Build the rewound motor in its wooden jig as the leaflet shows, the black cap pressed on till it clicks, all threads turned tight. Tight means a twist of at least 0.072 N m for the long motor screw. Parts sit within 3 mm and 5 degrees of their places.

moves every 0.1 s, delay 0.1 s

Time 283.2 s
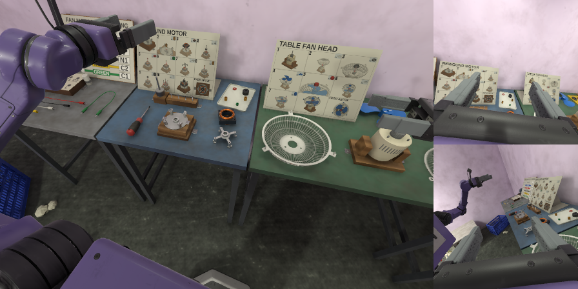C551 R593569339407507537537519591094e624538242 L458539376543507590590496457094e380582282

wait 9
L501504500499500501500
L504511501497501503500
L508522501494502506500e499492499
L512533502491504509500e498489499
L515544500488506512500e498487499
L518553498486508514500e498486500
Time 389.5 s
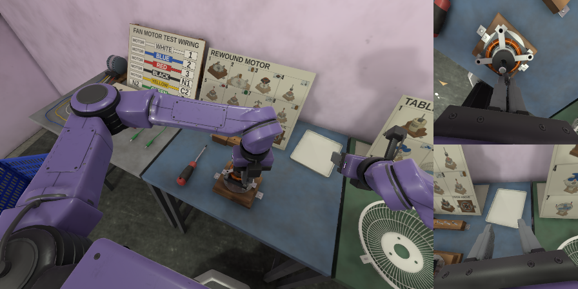C551 R593609333518567572597500476046e636575228 L526624324500600500600500492008e443566334

L501501501500576499500
L501501501500576499500
L501501501500577499500
L501501501500577500500e501490499
L501501500500577500500
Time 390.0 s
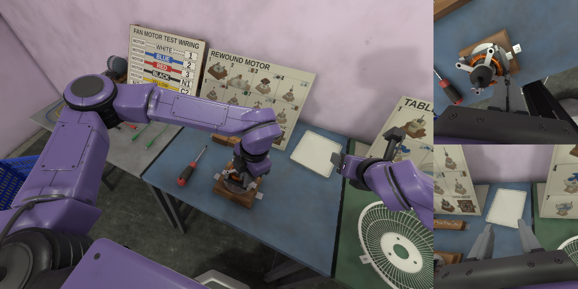C551 R594610333518567572597500476046e636575227 L526625324500600500538500408008e443560333

L501501500500577500500
L501501500500577499500
L501501500500577499500
L501501500500576499500
L501501500500576500500
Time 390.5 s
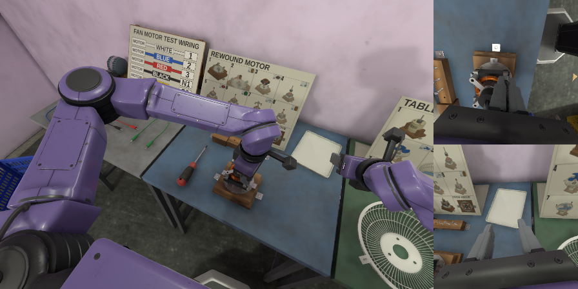C551 R594610333518567572597500476046e636576227 L526626324500600500435500424008e444556332

L501501500500576500500
L501501500500577500500e503493498
L501501500500577500500
L501501500500573500500
L500501500500552500500
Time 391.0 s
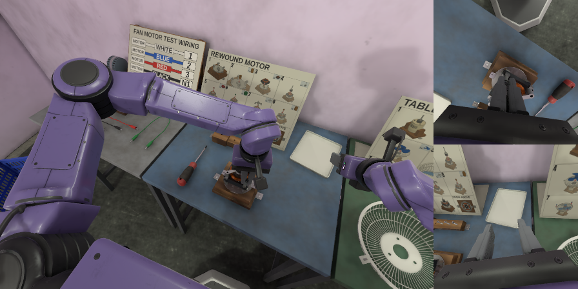C551 R593610333518567572597500476046e636576227 L526625324500600500403500524008e445552331

L500501500500528500510
L500501500500510500509
hold
hold
hold
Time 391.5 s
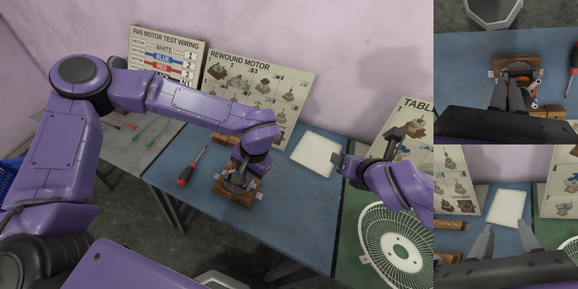C551 R593610333518567572597500476046e636575227 L526625324500600500424500565008e445550331

hold
hold
hold
L500500499500475500500
L500500500500451500500
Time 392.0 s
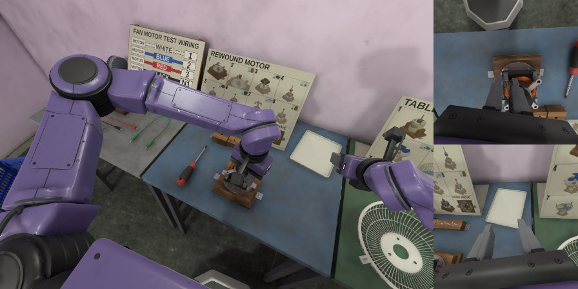C551 R593610333518567572597500476046e636575227 L526626324500600500424500564017e445550331

L500500500500431500500
L500499500500425500500e498511503
L500499500500423500500
L500500500500423500500
L500500500500423500500
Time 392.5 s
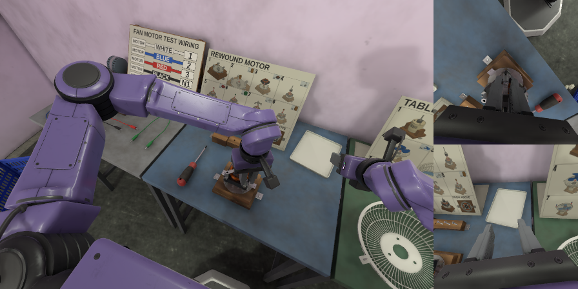C551 R593610333518567572597500476046e636576227 L526626324500600500404500474017e444554332

L500500500500424500500
L500500500500424500500
L500500500500424500500e498513502
L500500500500423500500
L500500500500423500500
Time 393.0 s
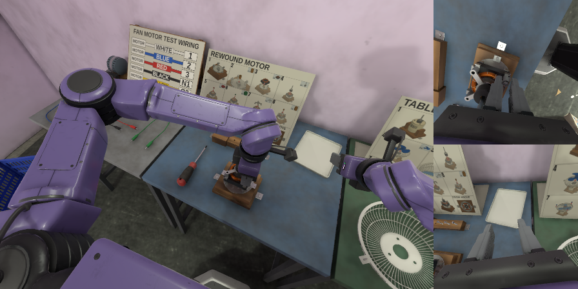C551 R593610333518567572597500476046e636575227 L526625324500600500479500402017e444557333

L500500500500423500500
L500500499500423500500
L500499499500424501500e499515502
L500500500500424501500
L500500500500424501500
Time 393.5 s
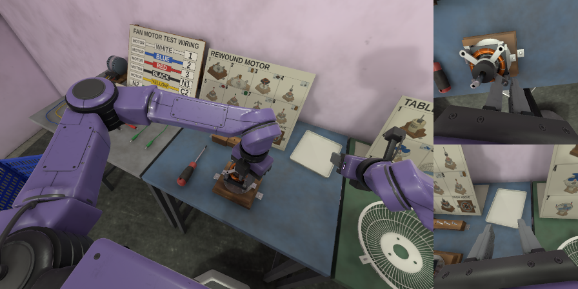C551 R593610333518567572597500476046e636576227 L526625324500600500578500438017e443563333

L500500501501423500500
L499500500501423500500
L499500500500423500500
L500500500500424500500
L500500500500424500500e500519500
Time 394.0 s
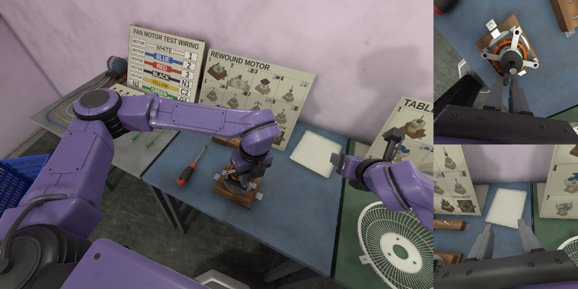C551 R593610333518567572597500476046e636576227 L526626324500600500591500542017e442570334

L500500500500424501500
L500500499500423500500
L500499500500423500500
L500500499500427500483
L500500500500448500500
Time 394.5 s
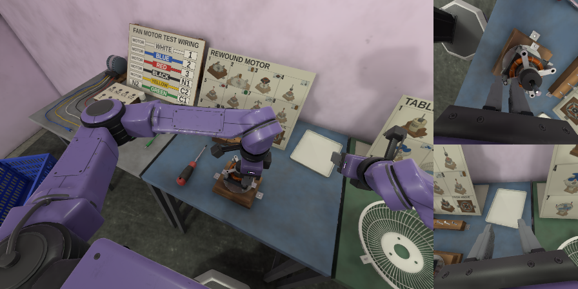C551 R593609333518567572597500476046e636575227 L526624324500600500504500600015e443576334

L500500500500472500500
hold
L500500500500502500500
L500501500500524500500
L500501500500548500500
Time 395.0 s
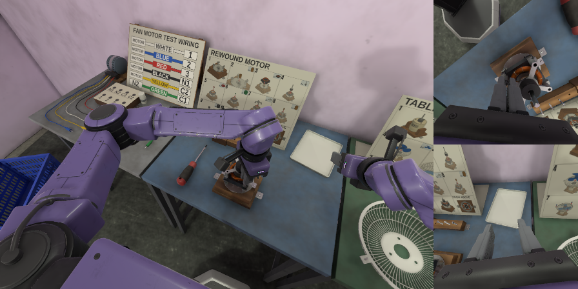C551 R593609333518567572597500476046e636575227 L526624324500600500472500596007e443579333

L500501500500567500500
L500501500500574500500
L500501500500576500500
L500501500500576500500
L500501500500577500500
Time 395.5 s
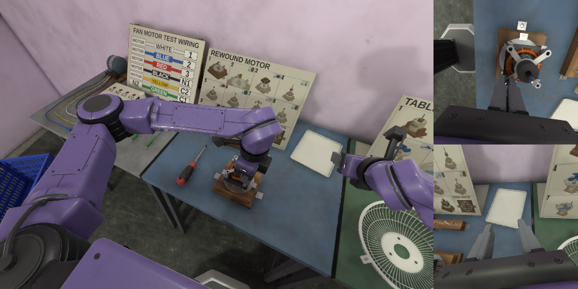C551 R593609333518567572597500476046e636575227 L526624324500600500561500579007e443573334

L500501501500577500500e500487500
L500501501500577500500
R500500500 L500501501500576500500
L500501501500576500500
L501501501500576500500
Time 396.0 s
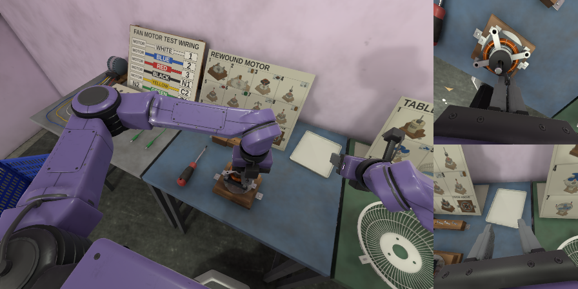C551 R593610333518567572597500476046e636576227 L526626324500600500598500481007e443568334

L501501501500577500500
L501501501500577499500
L501501501500577499500
L501501500500577499500
L501501500500577499500e501490498
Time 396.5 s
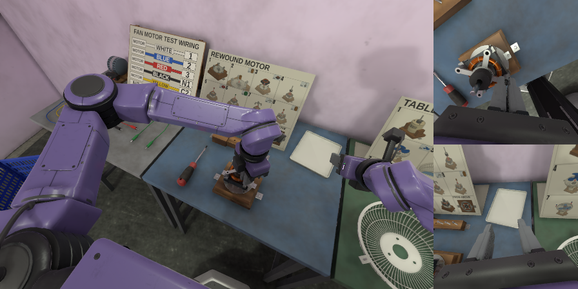C551 R593610333518567572597500476046e636576227 L526626324500600500528500404007e443561333

L501501500500576500500
L501501500500576500500
L501501500500576500500
L501501500500577499500
L501501500500577499500
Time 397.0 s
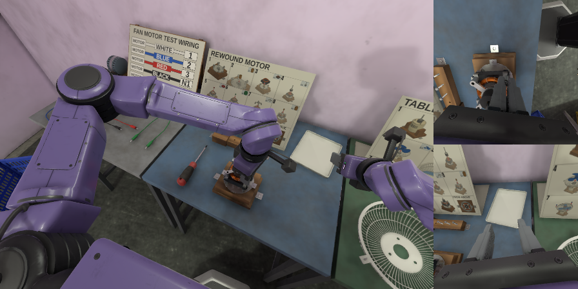C551 R593610333518567572597500476046e636575227 L526625324500600500427500431007e444555332

L501501500500577500500
L501501500500577500500e502494499
L501501500500577500500
L501501500500573500500
L500501500500552500500
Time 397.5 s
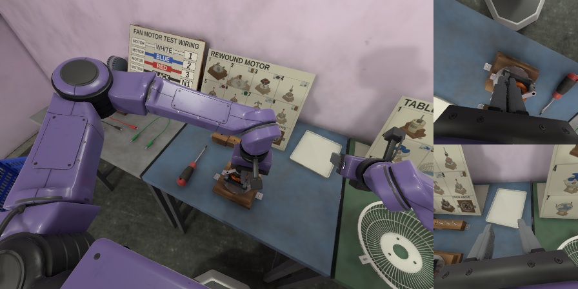C551 R593610333518567572597500476046e636576227 L526625324500600500406500534007e445552331

L500501500500528500510
L500501500500510500509
hold
hold
hold
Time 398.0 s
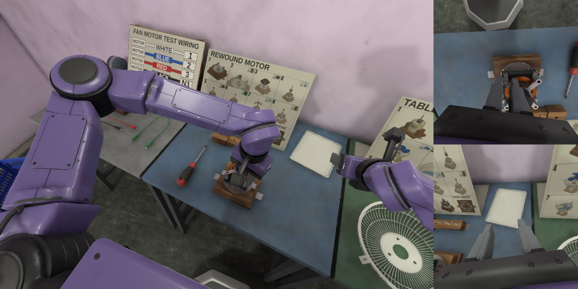C551 R593610333518567572597500476046e636576227 L526626324500600500424500565016e445551331

hold
L500500500500475500500
L500500500500451500500
L500500500500431500500
L500500500500425500500
L500500500500423500500e497512503
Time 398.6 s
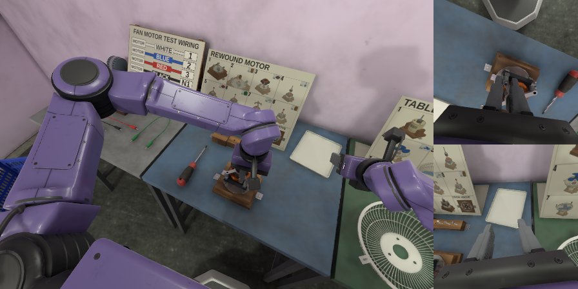C551 R593610333518567572597500476046e636576227 L526626324500600500402500518016e445552331

L500500500500423500500
L500500500500423500500
L500500500500424500500
L500500500500423500500
L500500500500423500500
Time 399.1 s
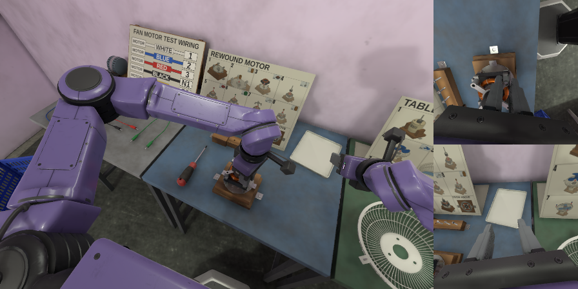C551 R593610333518567572597500476046e636576227 L526626324500600500440500420016e444556332

L500500500500423500500
L500500500500424500500e498514502
L500500499500424500500
L500500499500424500500
L500500500500423501500
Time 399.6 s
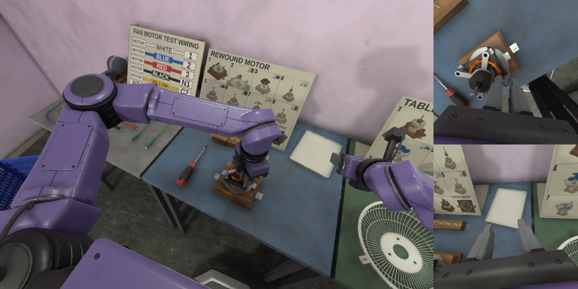C551 R593610333518567572597500476046e636575227 L526626324500600500544500410016e443561333

L500500500500423501500
L500500500500423501500
L500500500501424500500e500517501
L500500500501424500500
L499500500500424500500
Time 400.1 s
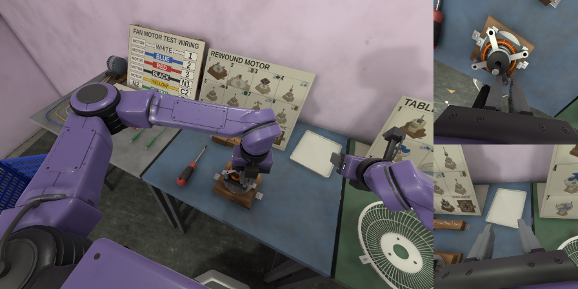C551 R593610333518567572597500476046e636575227 L526625324500600500600500499016e443566334

L499500500500423500500
L499500500500423500500
L500500500500423500500
L500500500500424500500
L500501499500424500500e502523498
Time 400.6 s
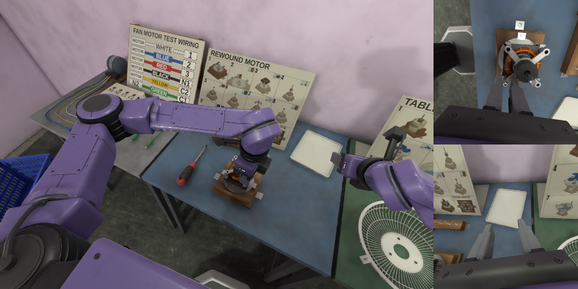C551 R593609333518567572597500476046e636575227 L526625324500600500546500589016e442573334

Re499501501 L500501500500428501483
L500500499500448500500
L500501500500471500500
hold
L500501500500502500500
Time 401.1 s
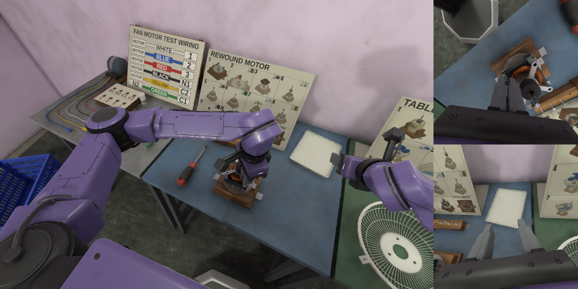C551 R593610333518567572597500476046e635576227 L526626324500600500470500595008e443581333

L500501500500525500500
L500501500500549500500
L500501500500567500500
L500501500500575500500
L500501500500576500500
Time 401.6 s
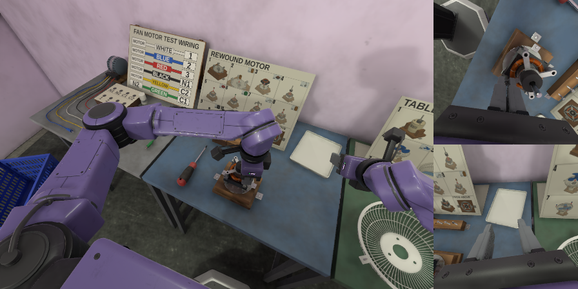C551 R593610333518567572597500476046e636576227 L526626324500600500522500598008e443578333

L500501500500577500500
L500501501500576500500
L500501501500577500500
L500501501500577500500
L500501501500577500500
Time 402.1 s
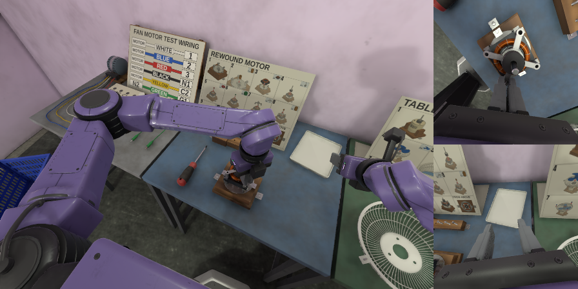C551 R593610333518567572597500476046e636576227 L526626324500600499597500525008e443570334

L500501501501576500500
L501501501501576500500
L501501501500576500500
L501501501500577500500e501490499
L501501501500577500500
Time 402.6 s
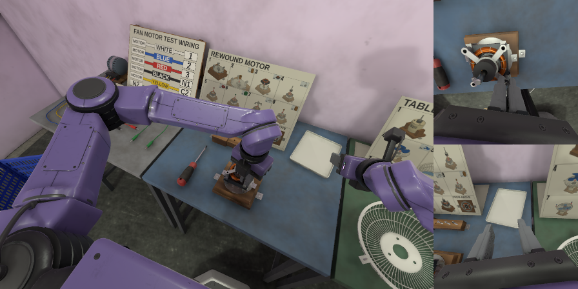C551 R593610333518567572597500476046e636576227 L526626324499600500566500425008e443562333

L501501500500577499500
L501501500500577499500
L501501500500577499500
L501501500500577500500
L501501500500576500500
